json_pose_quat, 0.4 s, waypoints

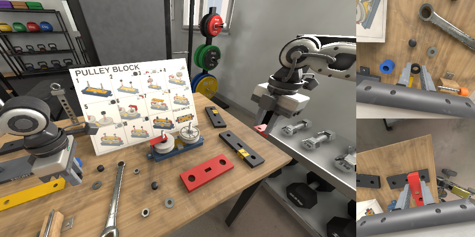R 438 -266 123, 0 0 -100, -91 -42 0, 25. L 332 287 32, 0 0 -100, -91 -42 0, 23. Base. Head 0 36. Camera 128 0 379, 81 0 -58, -1 -100 0
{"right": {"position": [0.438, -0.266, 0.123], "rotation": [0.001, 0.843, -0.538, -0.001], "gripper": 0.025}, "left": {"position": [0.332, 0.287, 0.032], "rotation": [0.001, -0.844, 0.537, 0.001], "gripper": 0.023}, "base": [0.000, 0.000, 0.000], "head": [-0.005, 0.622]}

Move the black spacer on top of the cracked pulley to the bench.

{"right": {"position": [0.439, -0.266, 0.123], "rotation": [0.000, 0.847, -0.532, 0.000], "gripper": 0.001}, "left": {"position": [0.332, 0.287, 0.013], "rotation": [0.000, -0.844, 0.537, -0.002], "gripper": 0.037}, "head": [-0.004, 0.621]}
